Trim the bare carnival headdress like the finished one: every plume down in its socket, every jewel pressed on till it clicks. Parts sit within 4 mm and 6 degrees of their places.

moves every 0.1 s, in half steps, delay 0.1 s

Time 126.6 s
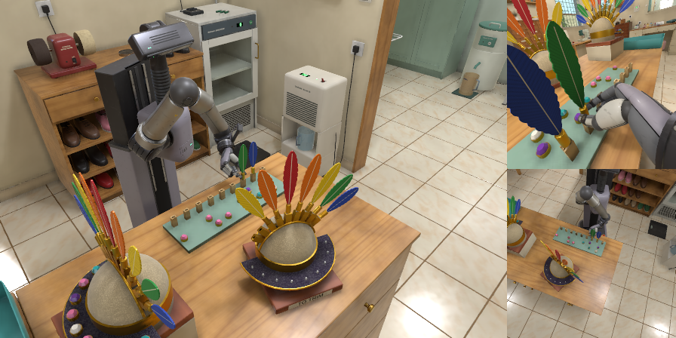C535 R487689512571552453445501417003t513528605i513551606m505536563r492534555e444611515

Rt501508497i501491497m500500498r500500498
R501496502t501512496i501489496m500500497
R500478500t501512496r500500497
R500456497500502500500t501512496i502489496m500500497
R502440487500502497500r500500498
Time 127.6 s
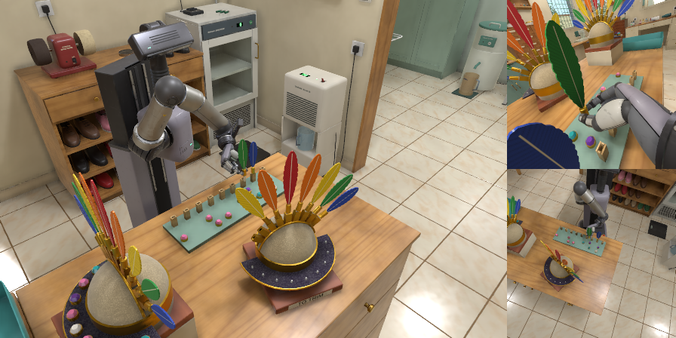C535 R489679498573544448439507421002t513529604i513550605m505537555r492534550e435607506

R506520371501518470500
R502508370501518470500m500501498r500501498
R501492368503518469500
R499478369504520471500
R503464374507520471500
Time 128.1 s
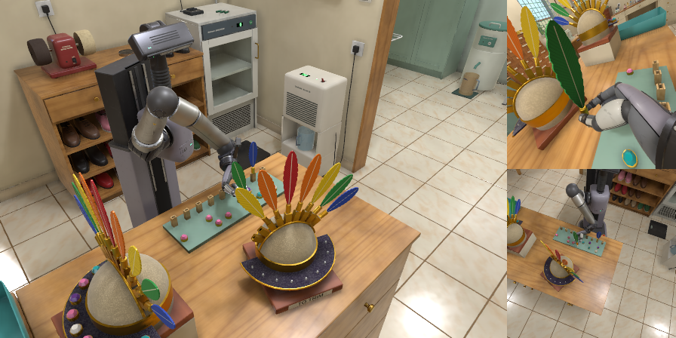C535 R490680469573529439432523430002t513529604i513550605m505538553r492535547e429610493

R504454378511520472500t502512496r499501500
R504442381515516474500
R501438384519510476500
R502438391520504478500
R504446400520500480500
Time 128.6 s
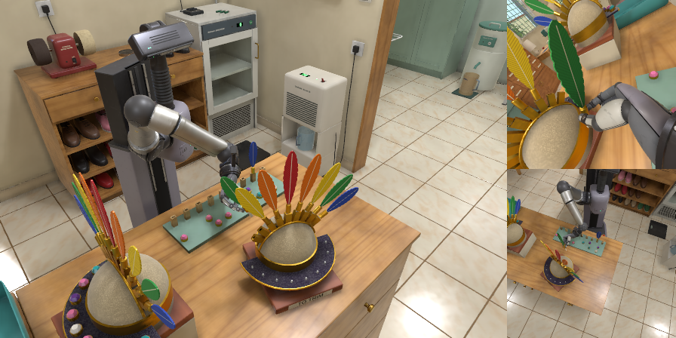C535 R491669444572524434432543441002t513529604i513550605m505538553r491535547e415612483

R506454408519498482500
R507460418517496483500
R506464424515496484500
R507464428515496484500
R508468435515496487500
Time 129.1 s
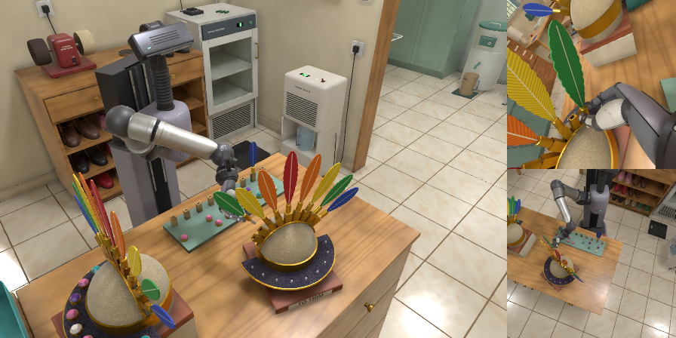C535 R493660426576523439439558446002t513529604i513550605m505538553r491535547e405617476

R507472444512496490500
R504482465508498494500
R501490483503498495500
hold
hold
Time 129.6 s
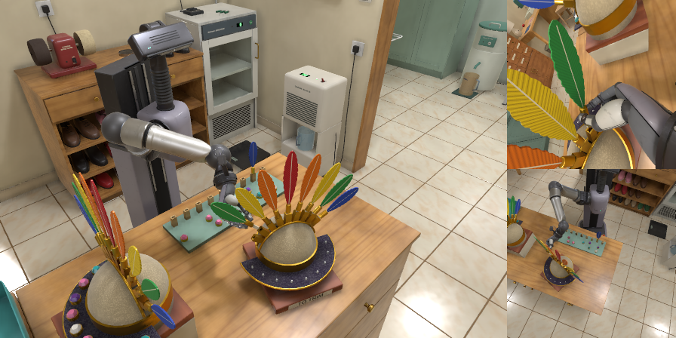C535 R494657418578522442443565449002t513529604i513550605m505538553r491535547e404620474

hold
hold
hold
hold
R501498504
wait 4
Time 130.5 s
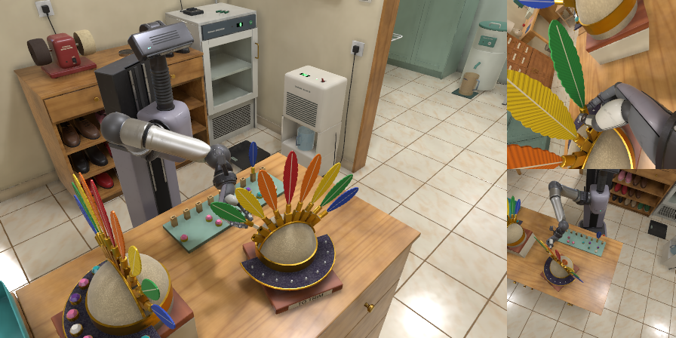C535 R494657418578522442444565449002t513529604i513550605m505538553r491535547e404620474

R504502505497502503500
R506508508495504504500
R511512509
R512514508
R514516507
R516518507
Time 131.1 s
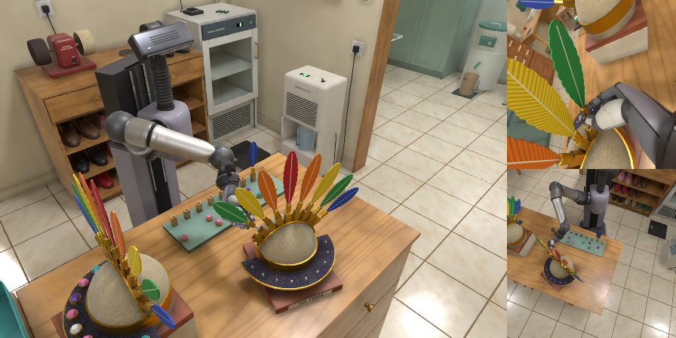C535 R495659419577522440442563449002t513529604i513550605m505538553r491535547e407619475

R519520510
R519520510
R513514510
hold
hold
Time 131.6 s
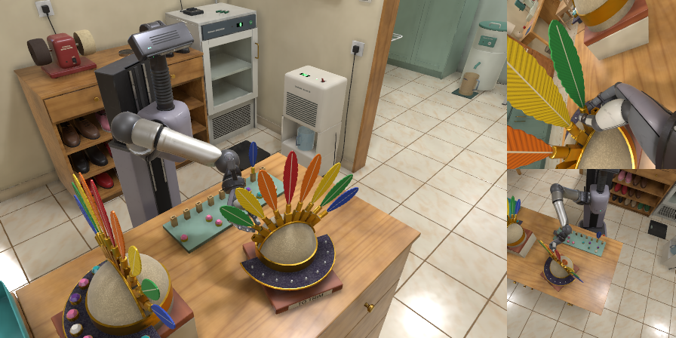C535 R499663421577522440442563449002t513529604i513550605m505538553r491535547e411620475

hold
hold
Rt500509497i501492497
Rt500503499i500497499
Rt500499500i500501500
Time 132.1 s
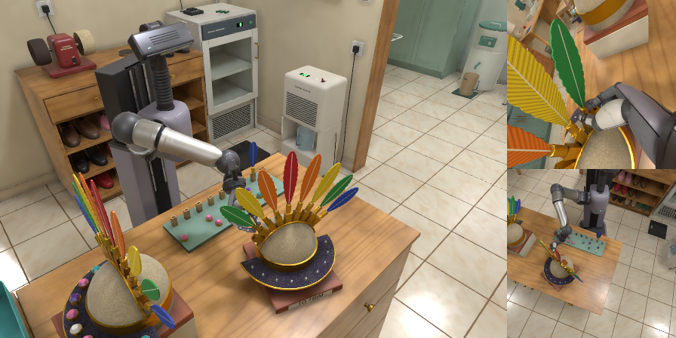C535 R499663421577522440442563449003t514529604i513551605m505538553r491535547e411620475

Rt500498500i500502500
Rt500497500i500503500
Rt500497500i500503500
hold
hold
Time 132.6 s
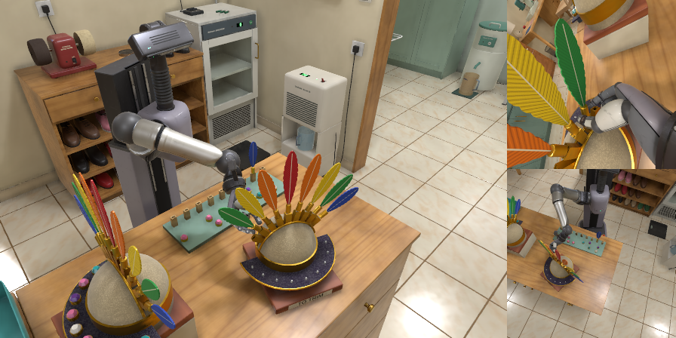C535 R499664421577522440442563449009t514525604i513555605m505538553r491535547e411620475

R497498503t500499500m500499504r500499503
R482494516t499499500m500499506r500499504
R464490535498500501500t499497500i499503500m500498504r500499505
R461500565495502507500t499497500m500500504r501499505
R471518590492502512500m500500504
